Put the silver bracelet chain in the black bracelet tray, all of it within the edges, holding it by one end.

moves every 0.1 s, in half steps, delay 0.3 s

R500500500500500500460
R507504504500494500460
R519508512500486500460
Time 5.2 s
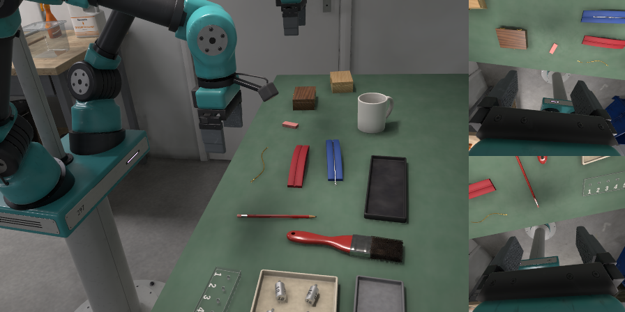C530 R487598436499600500470500404094 L535582560500600500470500405094

R533514519500476500460
R545520524500468500460
R550524527500462500460
R550524529500462500466
R552526529500462500500
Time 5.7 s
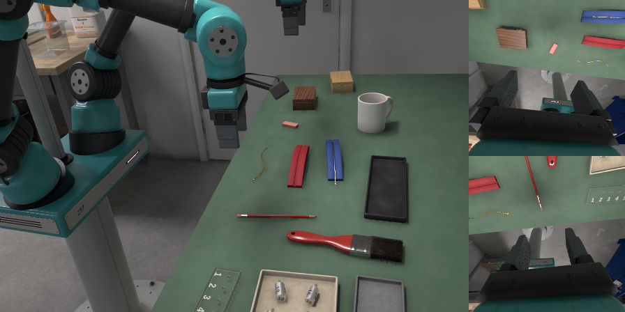C530 R492600439499600500484500401057 L535582560500600500470500405094

R552526529500462498500
R550526527500462498500
R550528527500462500500
R550530527500462500500
R548528528500462498500
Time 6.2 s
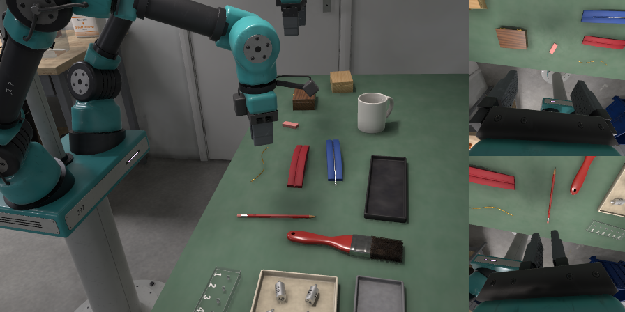C530 R506607447500600500519500402018 L535582560500600500470500405094

R548528528500462498500
R548530528500462500500
R547532526500462500500
R547534526500462500500
R545534526500462500500
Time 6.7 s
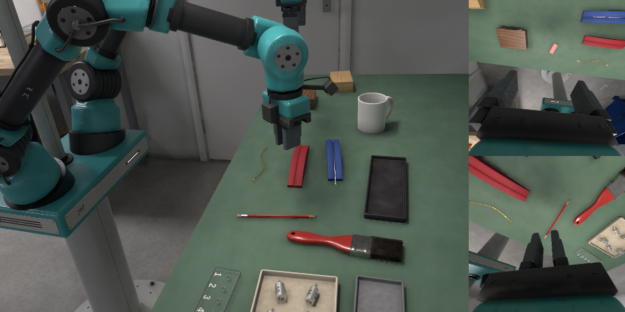C530 R520616455500600500556500417018 L535582560500600500470500405094

R545536526500462498500
R545538524500462498500
R543540525500462500500
R541542523500462500500
R540544521500462498500
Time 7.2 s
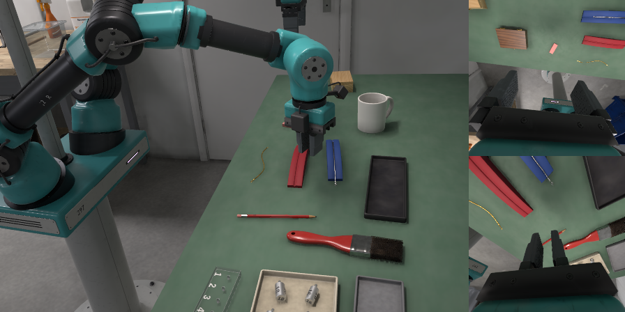C530 R533625462500600500582500443018 L535582560500600500470500405094

R538548520500462498500
R533548519500462500500
R526542514500468500500
R517532510500478500500
R507518504500488498500
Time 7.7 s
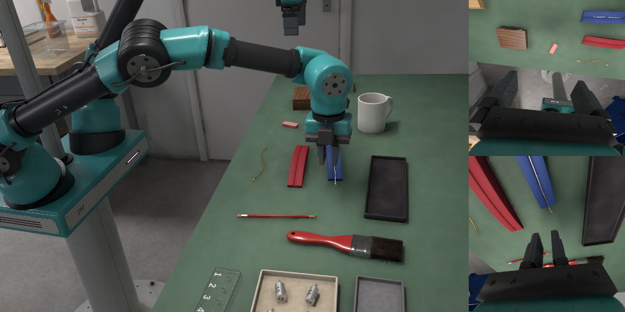C530 R542636467500600500596500472018 L535582560500600500470500405094

R502508501
R502500500500500500500
hold
R500500500
hold
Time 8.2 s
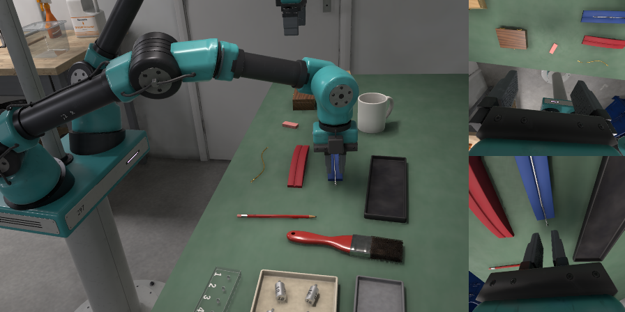C530 R546642469500600500599500486018 L535582560500600500470500405094

R500504498
R500510498
R501520498
R501530498
R501534496
R501530498
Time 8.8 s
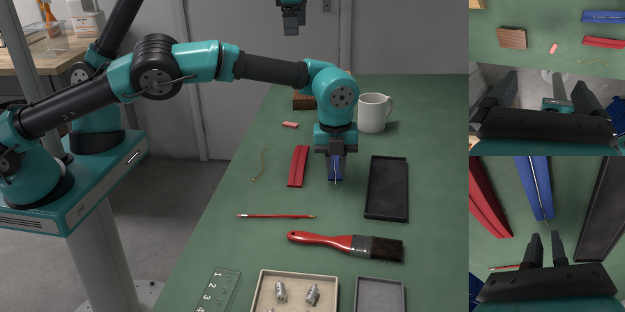C530 R546643468500600500599500486018 L535582560500600500470500405094

R500526500
R500522500
R500516498
R500510500
hold
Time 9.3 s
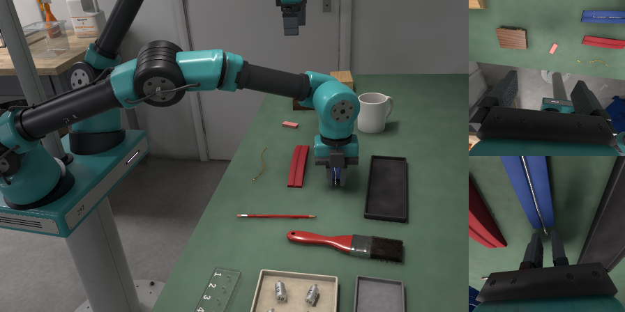C530 R546651468500600500599500486018 L535582560500600500470500405094

hold
R501500498500500500482
hold
R500500500
hold
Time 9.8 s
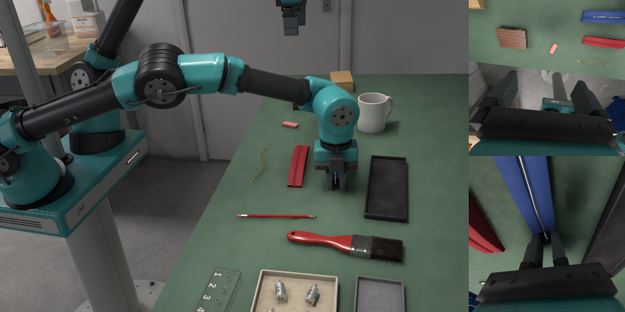C530 R546653468500600500599500486018 L535582560500600500470500405094

hold
hold
R500494500
R501486504501500498500
R500474510501502496500
R502462518499502494500
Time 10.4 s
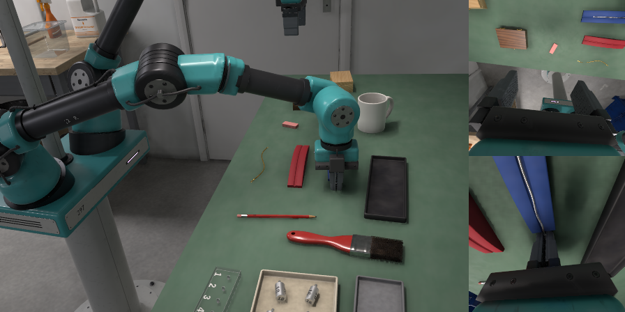C530 R546653468500600500599500486003 L535582560500600500470500405094

R505450528498502490500
R505438536499502488500
R505426546498504484500
R507418554497504480500
R508416558497504478500
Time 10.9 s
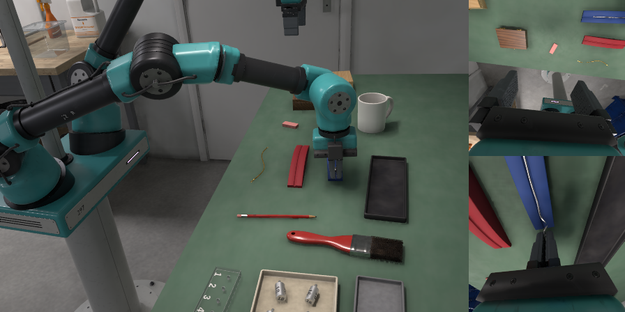C530 R547645472505600499599495485003 L535582560500600500470500405094

R506416560497504478500
R509414562497504478500
R512418557495504479500
R519432545494504477500
R528442530496504476500
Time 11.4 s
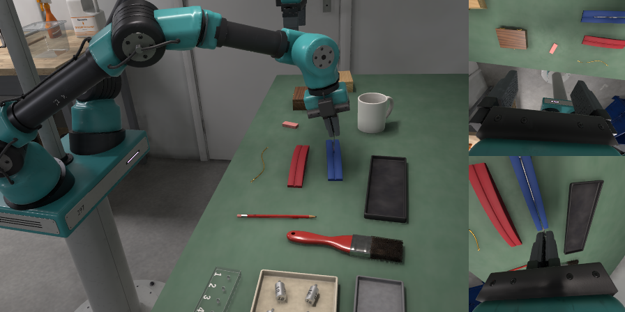C530 R549621488525597496595475481003 L535582560500600500470500405094

R538458512496506476500
R548470493494506475500
R561486473493506473500
R570498458493506473500
R571506452493504473500
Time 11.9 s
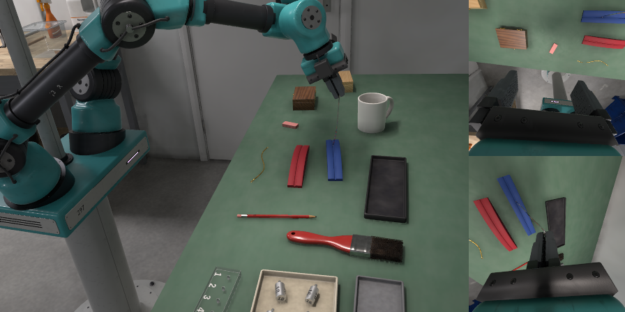C530 R556605496544589490586454479003 L535582560500600500470500405094

R564510452494504475500
R555510456493504481500
R543508467494504485500
R531506476497502488500
R521504483498500492500
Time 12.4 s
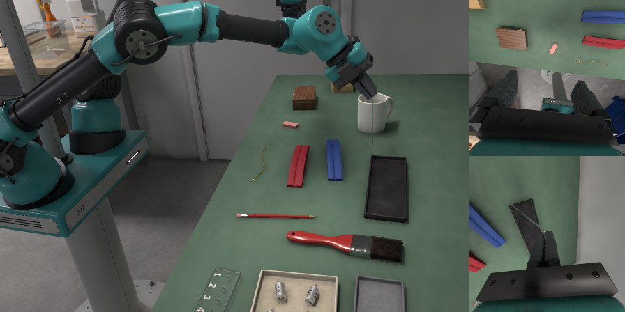C530 R572605486562577483574436478003 L535582560500600500470500405094

hold
R503500497
hold
R500502500500502500500
hold
